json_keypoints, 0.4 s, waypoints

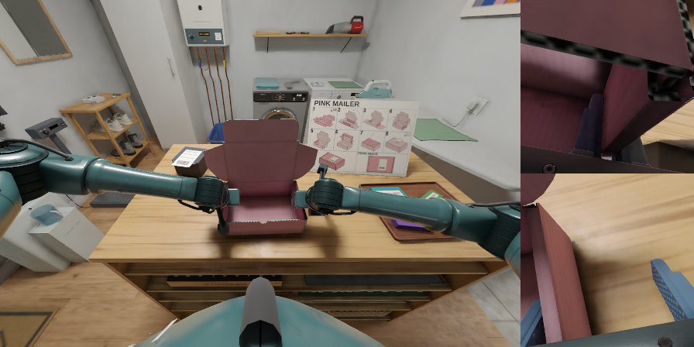R 500 -160 33, 59 -5 -81, -3 -100 4, 82. L 503 115 36, 58 1 -81, -2 100 -1, 9. Base. Head 0 40. Camera 111 -1 485, 77 0 -64, 0 -100 0
{"right": {"points": [429.7, -154.2, 129.8, 502.2, -108.9, 31.2, 498.8, -211.2, 34.9]}, "left": {"points": [433.1, 114.0, 133.5, 502.9, 129.7, 36.1, 503.6, 100.3, 36.3]}, "base": [0.0, 0.0, 0.000], "head": [0.001, 0.698]}

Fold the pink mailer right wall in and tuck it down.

{"right": {"points": [435.0, -155.0, 115.6, 507.2, -116.3, 14.7, 501.4, -215.9, 21.8]}, "left": {"points": [432.8, 124.9, 119.8, 501.4, 133.8, 21.2, 501.5, 113.8, 21.5]}, "base": [0.1, 0.1, 0.000]}
